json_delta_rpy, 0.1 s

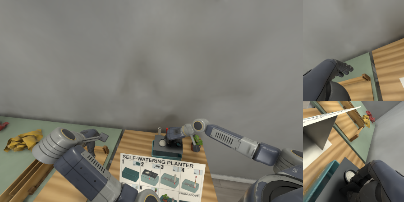R 480 -226 202, 21 -2 -98, 30 95 4, 1, tips 15 40 124, 21 56 125, 3 55 124, -10 40 66, -21 39 59. L 440 169 350, 0 0 -100, -100 0 0, 96, tips 15 12 123, 21 -106 124, 4 -106 125, -13 -107 122, -28 -104 102. Base. Camera 119 -21 816, 79 -17 -60, -21 -98 0

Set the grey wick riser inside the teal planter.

{"right": {"grip": 0.00}}
